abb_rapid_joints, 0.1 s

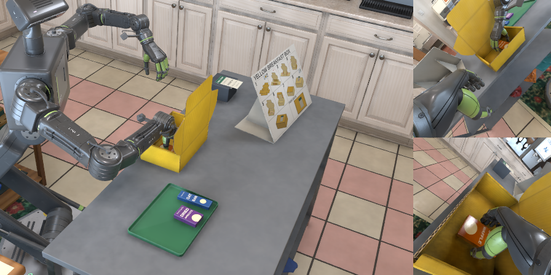R joints 70 36 -80 95 77 -52 -6, 504 -53 842, 0 0 -100, 47 88 1, 70, tips 15 3 125, 21 88 125, 4 88 126, -12 88 121, -27 90 109. L joints 91 78 -80 118 99 -63 -6, 421 273 991, -1 -1 -100, -71 70 0, 52, tips 15 -13 124, 21 -80 126, 4 -80 125, -12 -81 121, -27 -83 110. Torso joints 374. Base. Camera 451 -1504 1946, 10 81 -58, 99 -7 8
T_ROB_R: MoveAbsJ [70.1,36.4,-79.7,95.4,77.2,-52.5,-5.5], vmax, fine, tool0;
T_ROB_R: g_MoveTo 70.0;
T_ROB_R: Set_thumb [15.0,2.7,124.6];
T_ROB_R: Set_index [20.9,87.8,125.3];
T_ROB_R: Set_middle [4.2,87.6,125.6];
T_ROB_R: Set_ring [-12.2,88.1,121.3];
T_ROB_R: Set_little [-27.4,89.5,108.6];
T_ROB_L: MoveAbsJ [90.9,78.5,-80.1,117.5,99.4,-62.7,-5.6], vmax, fine, tool0;
T_ROB_L: g_MoveTo 51.9;
T_ROB_L: Set_thumb [15.0,-13.2,124.4];
T_ROB_L: Set_index [20.7,-80.2,125.5];
T_ROB_L: Set_middle [4.4,-80.1,125.5];
T_ROB_L: Set_ring [-12.1,-80.7,121.5];
T_ROB_L: Set_little [-27.1,-82.9,109.6];
Set_torso [374.3];
Set_base [0.0,0.0,0.0];

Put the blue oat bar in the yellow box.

T_ROB_R: MoveAbsJ [70.4,36.4,-79.6,95.6,77.4,-52.8,-5.4], vmax, fine, tool0;
T_ROB_R: g_MoveTo 70.6;
T_ROB_R: Set_thumb [15.0,3.7,124.5];
T_ROB_R: Set_index [20.9,89.2,125.2];
T_ROB_R: Set_middle [4.3,89.1,125.5];
T_ROB_R: Set_ring [-12.1,89.6,121.2];
T_ROB_R: Set_little [-27.2,91.6,108.1];
T_ROB_L: g_MoveTo 52.1;
T_ROB_L: Set_thumb [15.1,-12.7,124.0];
T_ROB_L: Set_index [20.7,-80.3,125.6];
T_ROB_L: Set_middle [4.4,-80.8,125.6];
T_ROB_L: Set_ring [-12.1,-80.8,121.5];
